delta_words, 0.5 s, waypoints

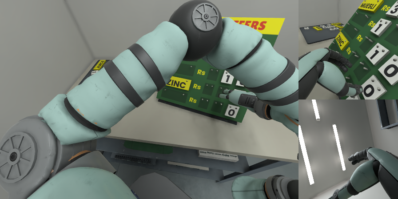R 221 164 11, -25 -89 39, 73 -44 -52, 81, tips 13 -10 103, 18 89 104, 3 90 105. L 273 343 285, 34 69 63, 90 -4 -44, 43, tips 12 -12 105, 18 -67 105, 3 -67 105. Base. Head 39 42. Camera 479, -8 75 65, 99 11 0

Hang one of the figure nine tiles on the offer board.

R left 2 away 2t500500500i500500500m500500500 L left 175 up 8 away 59 tipnear 24 cw 2 tipright 3t500499500i500500500m500500500 B500500500
